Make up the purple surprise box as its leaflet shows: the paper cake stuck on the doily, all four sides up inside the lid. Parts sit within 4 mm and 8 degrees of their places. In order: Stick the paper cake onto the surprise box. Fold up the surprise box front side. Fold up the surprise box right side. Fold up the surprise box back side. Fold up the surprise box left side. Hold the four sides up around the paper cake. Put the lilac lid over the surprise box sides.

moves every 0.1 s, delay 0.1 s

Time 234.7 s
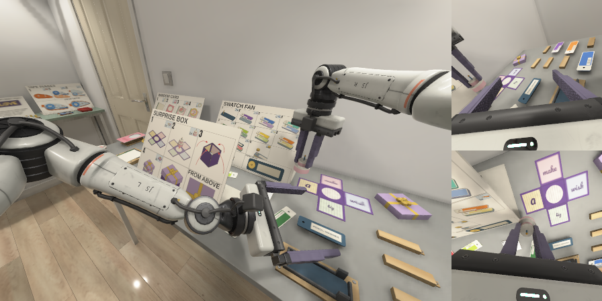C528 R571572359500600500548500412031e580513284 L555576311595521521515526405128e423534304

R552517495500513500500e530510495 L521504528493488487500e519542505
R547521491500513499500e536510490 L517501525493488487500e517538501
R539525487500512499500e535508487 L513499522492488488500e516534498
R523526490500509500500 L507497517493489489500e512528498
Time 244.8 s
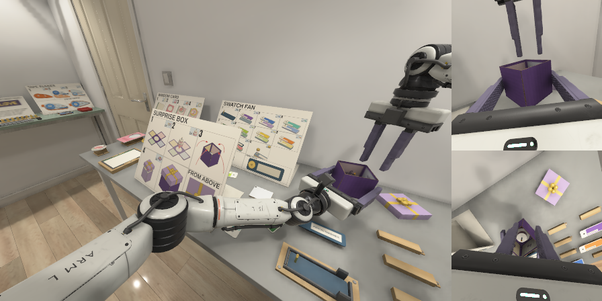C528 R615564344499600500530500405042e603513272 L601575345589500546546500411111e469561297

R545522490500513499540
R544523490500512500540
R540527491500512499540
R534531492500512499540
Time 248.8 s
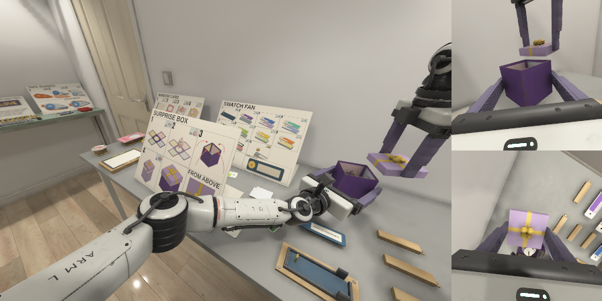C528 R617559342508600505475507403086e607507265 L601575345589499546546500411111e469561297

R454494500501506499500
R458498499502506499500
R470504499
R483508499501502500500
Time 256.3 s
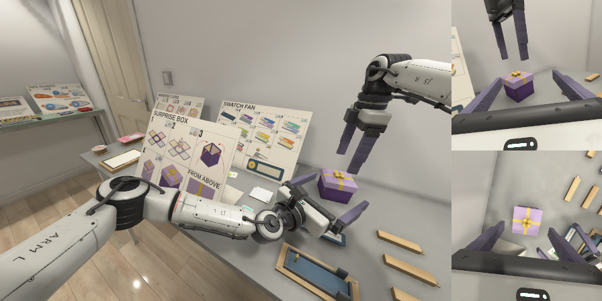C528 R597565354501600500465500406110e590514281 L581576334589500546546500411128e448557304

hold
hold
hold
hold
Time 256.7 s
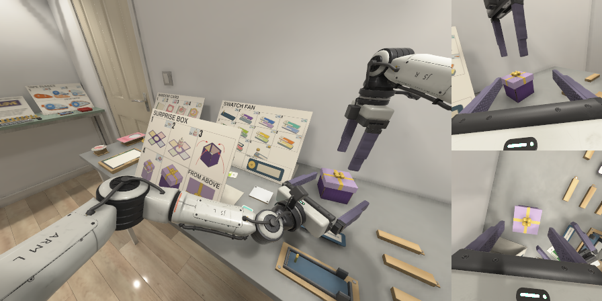C528 R597563354501600500465500406110e589514281 L581576334589500546546500411128e448557304

hold
hold
hold
hold
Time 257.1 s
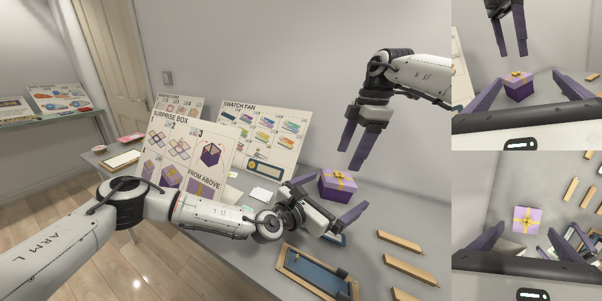C528 R597564354501600500465500406110e589514281 L581576334589500546546500411128e448557304

done
